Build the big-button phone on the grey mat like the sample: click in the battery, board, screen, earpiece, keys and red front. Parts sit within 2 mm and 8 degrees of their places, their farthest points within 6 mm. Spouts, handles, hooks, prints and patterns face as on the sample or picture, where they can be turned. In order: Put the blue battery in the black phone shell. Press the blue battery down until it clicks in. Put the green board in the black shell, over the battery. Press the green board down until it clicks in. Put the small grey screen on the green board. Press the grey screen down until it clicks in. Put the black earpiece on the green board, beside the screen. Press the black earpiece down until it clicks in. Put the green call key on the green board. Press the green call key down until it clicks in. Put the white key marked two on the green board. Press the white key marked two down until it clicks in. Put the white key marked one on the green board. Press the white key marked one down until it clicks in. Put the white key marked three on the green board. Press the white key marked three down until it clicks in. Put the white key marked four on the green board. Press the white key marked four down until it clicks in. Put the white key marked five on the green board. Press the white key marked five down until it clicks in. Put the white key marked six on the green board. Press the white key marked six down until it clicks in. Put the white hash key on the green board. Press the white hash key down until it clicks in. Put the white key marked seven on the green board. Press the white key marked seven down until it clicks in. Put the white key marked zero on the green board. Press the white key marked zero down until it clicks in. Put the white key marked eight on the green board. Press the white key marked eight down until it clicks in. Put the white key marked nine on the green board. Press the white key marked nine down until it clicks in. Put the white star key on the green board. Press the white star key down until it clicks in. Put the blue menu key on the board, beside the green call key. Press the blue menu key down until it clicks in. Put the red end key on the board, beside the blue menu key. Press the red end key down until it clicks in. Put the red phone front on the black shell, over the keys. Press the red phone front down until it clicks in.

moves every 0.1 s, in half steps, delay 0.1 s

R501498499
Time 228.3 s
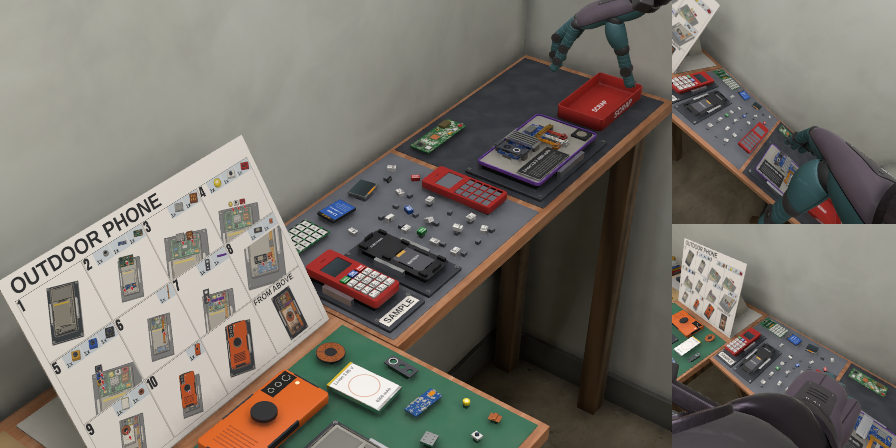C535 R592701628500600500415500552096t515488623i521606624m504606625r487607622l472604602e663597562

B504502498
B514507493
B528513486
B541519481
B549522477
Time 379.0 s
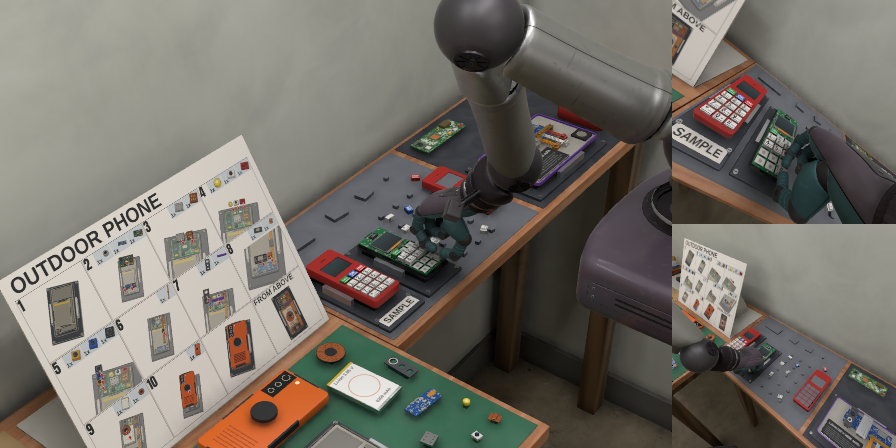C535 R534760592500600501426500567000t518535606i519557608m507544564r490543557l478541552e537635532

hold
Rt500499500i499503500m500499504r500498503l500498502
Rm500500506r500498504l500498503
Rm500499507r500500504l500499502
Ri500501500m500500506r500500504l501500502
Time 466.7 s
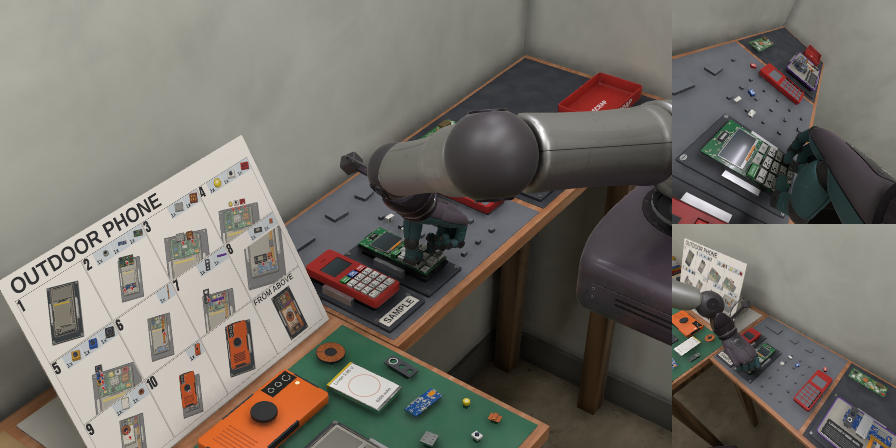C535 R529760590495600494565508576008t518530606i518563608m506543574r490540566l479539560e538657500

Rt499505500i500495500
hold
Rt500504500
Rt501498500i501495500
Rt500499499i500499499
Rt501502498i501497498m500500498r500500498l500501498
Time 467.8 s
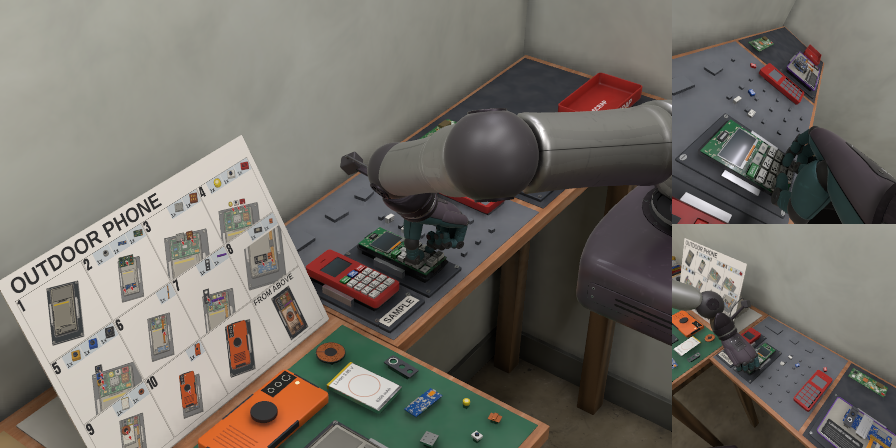C535 R529760590495600494565508576003t518533607i518558608m507544571r490540563l479539556e538657500

Rm500500497r500500497l500500498
Rt500502499i500498499m500500499r500500499l500500499
Rt499500500i500500499m500500502r500500501l500500501
Rt500498500i500502500
Rt500496500i500503500
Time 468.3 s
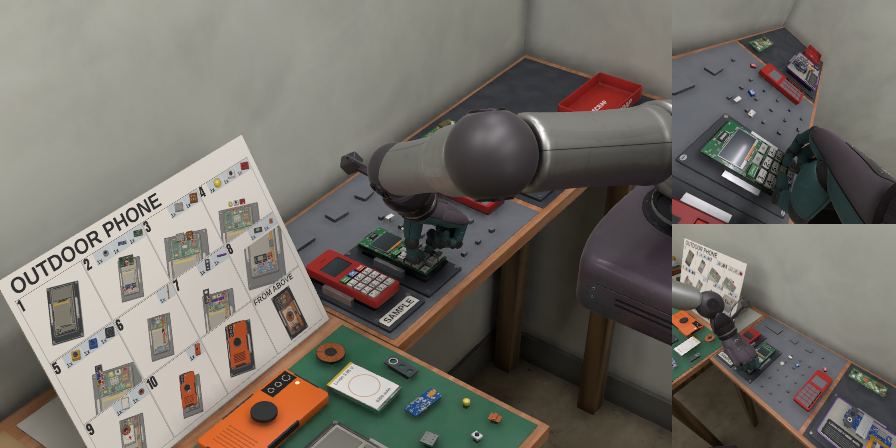C535 R529760590495600494565508576003t518533607i519558608m507544568r490540560l479539554e538657500

Rt501498500i500504500m500500501r500500501l501500501
Ri499503500m500500502r500500502l500500502
Rt500501500m500500503r500501503
Rm500500503r500501503l500500502
Rr500500502l500500502
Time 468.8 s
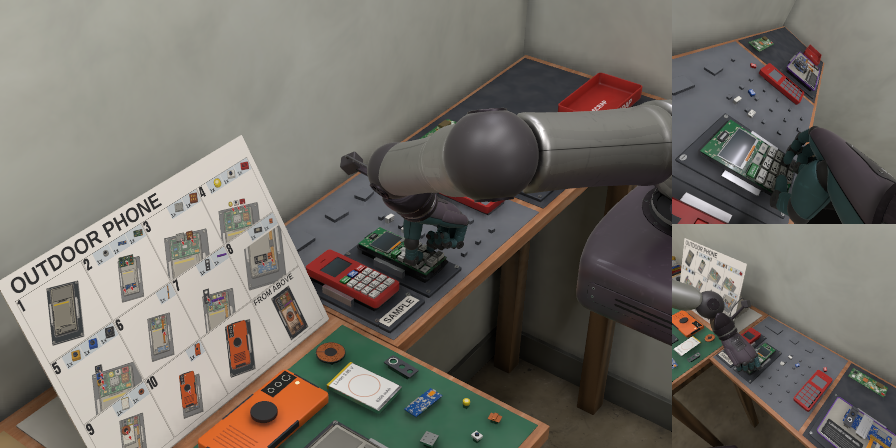C535 R529760590495600494565508576008t518530607i518563608m507543572r490540563l478539557e538657500

Rm500500502r500500502
Rl500500502
hold
Rt500505499i501495500
hold
Rt500504500
Rt500498500i500495500
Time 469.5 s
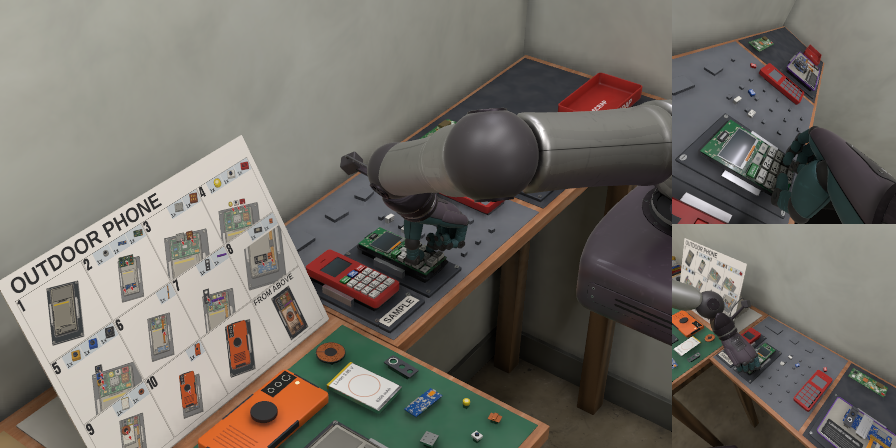C535 R529760590495600494565508576004t518533607i519560608m507543574r490540566l478539560e538657500

Rt500500499i500498499m500500499l501500499
Rt500503498i500497498m500500497r500500497l501500497
Rt500505497
Ri501496499m500500497
Ri501496498m500500497r499500497l500500498
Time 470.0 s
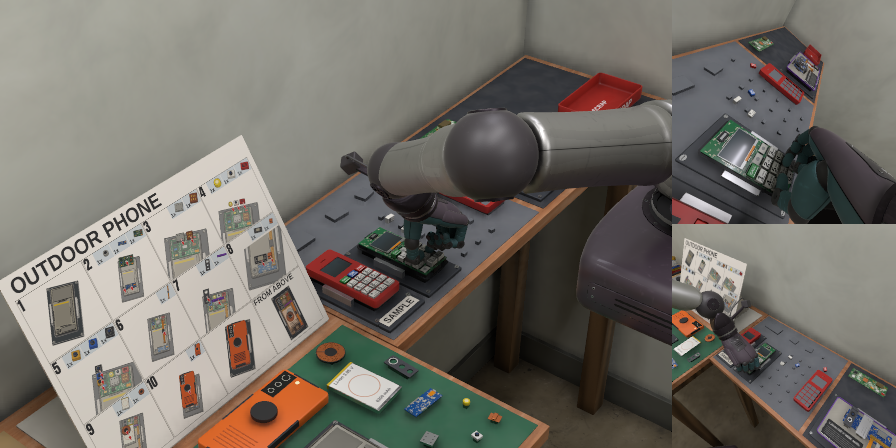C535 R529760590495600494565508576003t518533607i518559608m507543572r491540564l479539557e538657500

Rt500504498m500500497l500500498
Rm500500497r500500497l500500498
Rm500500497r500501497l500501498
R503498500500502500500
R502498501500506500500m500500497l500501498
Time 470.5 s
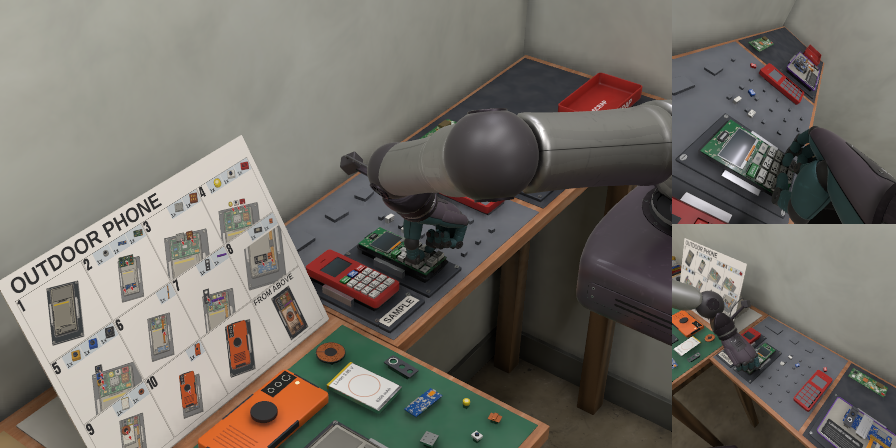C535 R529760590495600494565508576003t518533606i519559608m507544567r490541559l479540554e538657500

R500496500500508500500
Rm500501498r500501499l500501499
hold
hold
Rt500503499
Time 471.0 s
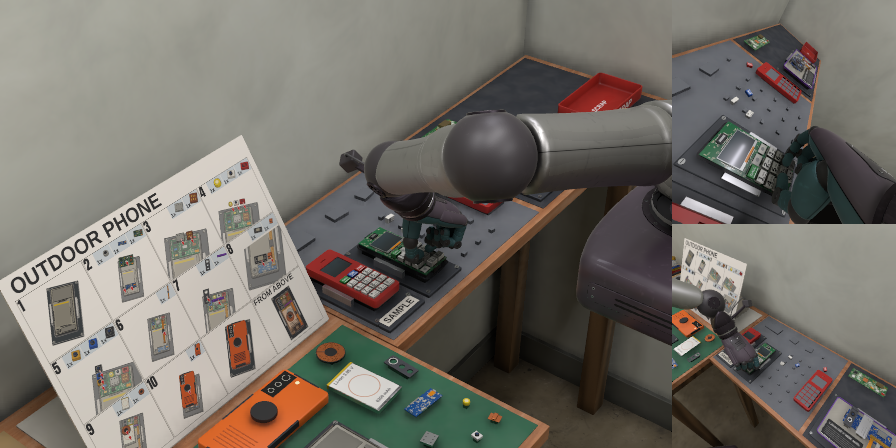C535 R529760590495600494568508573004t518533606i519559608m507544564r490542558l478541552e538658500

Rt500501500i500499500
Rt500499500i500501500
Rt500496501i500504500
Rt500496500
Rt500499500i499504500m500499504r500500502l501498502
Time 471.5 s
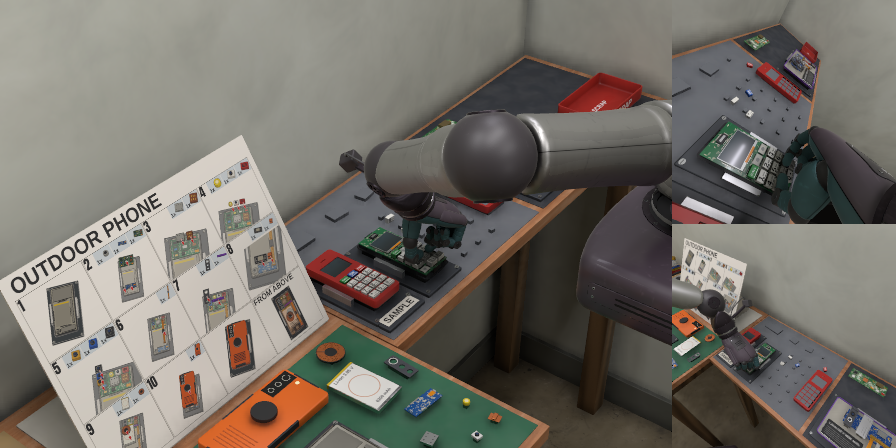C535 R528760590495600494568508573007t517531607i519561608m507544564r490542558l478541552e538658500

Rm500500506r500500504l500499502
Ri499501500m500500506r500499503
Rm500500506l501498503
Rr500500502l501498503
Rr500500502
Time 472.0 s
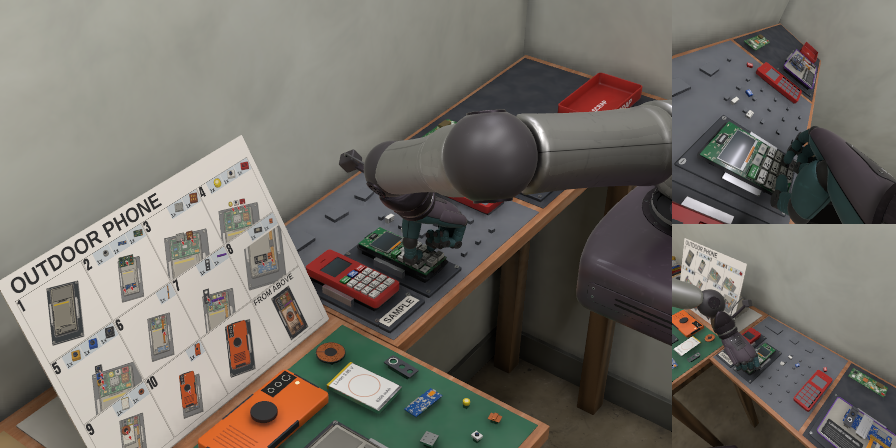C535 R528760590495600494568508573008t518531607i518564608m507544571r490541561l478540555e538658500

Rm499500501r500500502l500500502
R503498500r500500502
R503484500504500498500m500500501r500500502
R502472497510500490500m500500501l500501501
R499464492524500478500r500499501
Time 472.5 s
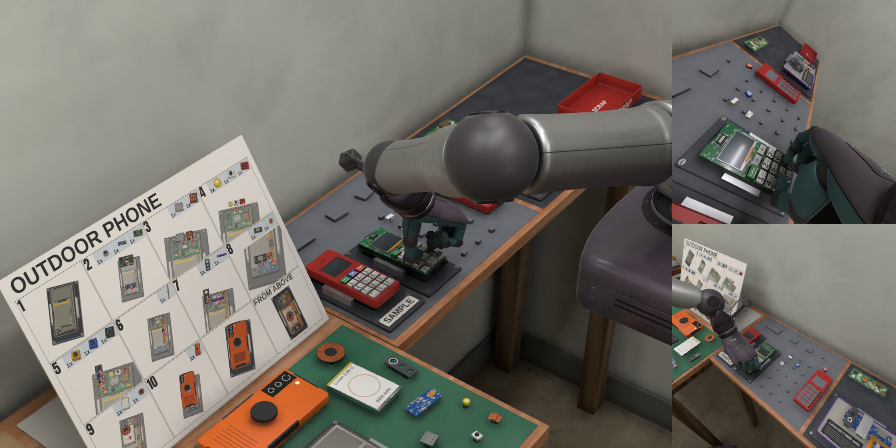C535 R529758590497600496568505573008t518531607i518564608m506543574r490541565l479539558e539658498

R497466488536500467500r500499501
R496472489537500468500l500500501e528598434
R496482492529500475500e520576457
R500490497517500485500e510546480
hold
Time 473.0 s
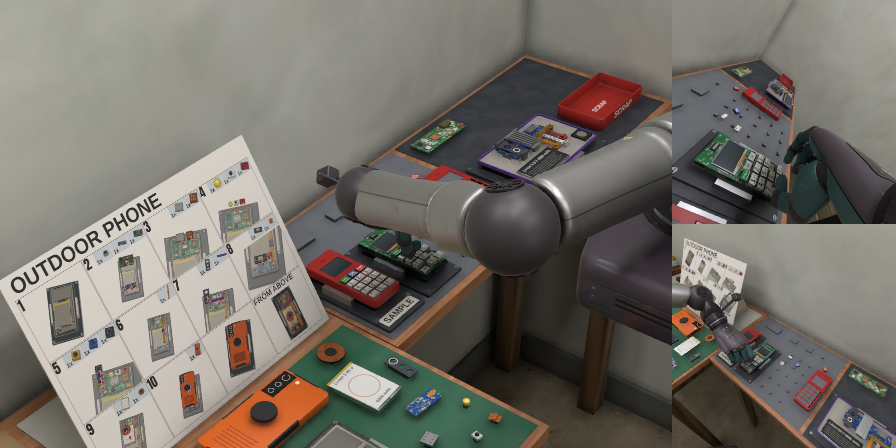C535 R528752589517597518566475571008t518531607i518564608m506543574r490540566l478539560e544674487

hold
hold
hold
Rt512505502i500505503m500499504r500500502
Rt534522499i497535510m499509530r499500517l501499506
Rt545539489i504564500m497551551r496527548l497508530
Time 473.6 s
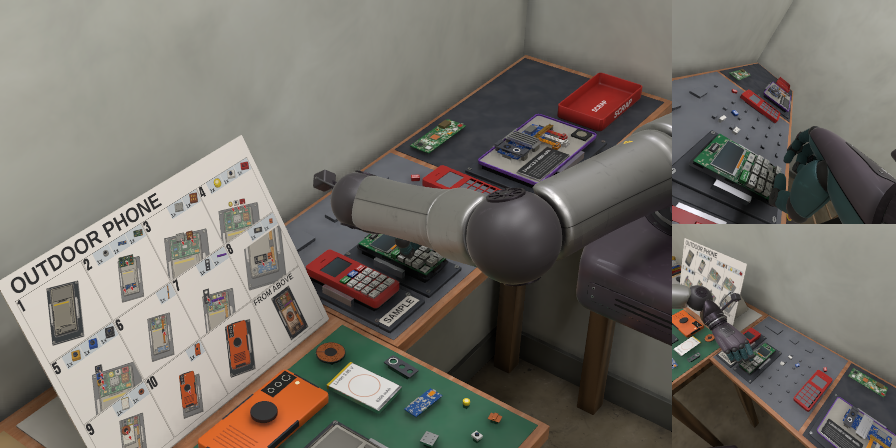C535 R528752589518597519566474571007t531536609i517573614m506543583r490539570l479539561e544674487

Rt535552475i508564488m498597532r493578546l487544543
Rt509553467i508544480m499596499r493598516l478576523
Rt491539473i507517489m500558480r496577484l483573496
Rt488521485i503504496m501519486r500526487l493537487
Rt493504498i499489510m500500499r500504496l500512491
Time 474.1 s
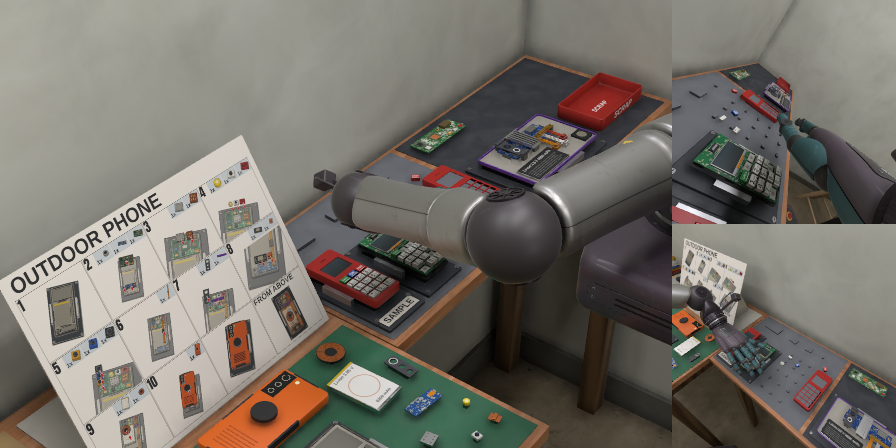C535 R528752589518597519566474571028t561601575i525641600m504648609r483638604l459614593e544674487

Rt498485510i491462524m499458518r501479513l501496503
Rt491470515i491431526m500411503r504430509l506464514
Rt479458510i495420513m502406467r507407475l515428497
Rt470456498i499446501m503442452r506429450l517431469
Rt475468493i501477497m502481464r503472454l506459460
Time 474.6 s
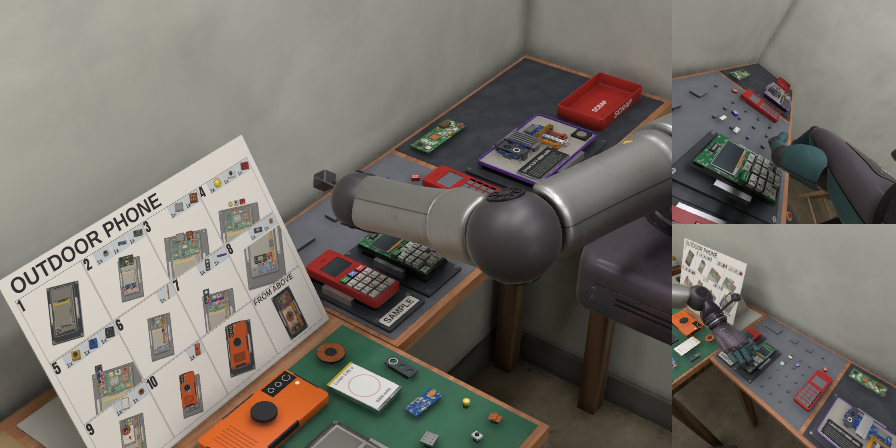C535 R528752589518597519566474571000t537563586i516556627m505547588r489543588l472548590e544674487

Rt487483495i500496499l505490471
Rt493496496i500498499m500499495r500500494l504499492
R503500500t497498499i500497499l501500495
R500510497t497498499i501497499
R498520496i500499500
